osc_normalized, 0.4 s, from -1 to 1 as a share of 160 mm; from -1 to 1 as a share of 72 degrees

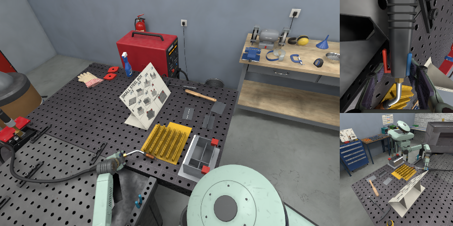R 773 10 40, 46 -44 -77, 74 -28 61, 55. Base. Camera 133 172 1001, 51 -47 -72, -72 -69 -7

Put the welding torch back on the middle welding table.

[0.000, 0.000, 0.000, 0.000, 0.000, 0.000, 0.26, 0.000, 0.000, 0.000]
